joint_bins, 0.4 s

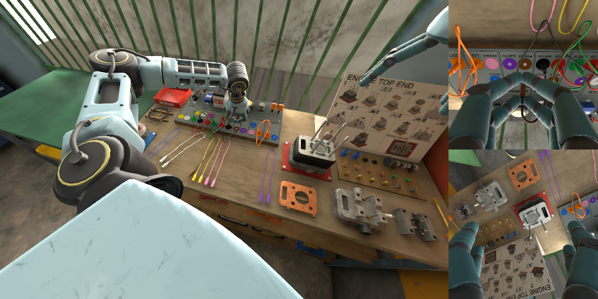R joints 126 -11 -127 24 -37 107 121, 547 -24 1228, 0 0 -100, 0 100 0, 112, tips 19 -66 131, 19 66 131, -19 66 131, -19 -66 131. L joints 99 68 -108 105 -106 72 156, 520 354 944, 27 13 -95, -43 90 0, 0, tips 19 4 131, 19 -8 131, -19 -10 131, -19 8 131. Torso joints 709. Base. Head 43 54. Camera 108 52 1400, 43 40 -81, 68 -74 0

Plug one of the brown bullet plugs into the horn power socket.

128 128 128 129 128 128 128 255 128 128 128 128 128 128 128 128 128 128 128 128 128 128 128 128 128 128 128 0 128 130 129 128 126 128 128 127 128 128 130 129 128 128 128 128 128 128
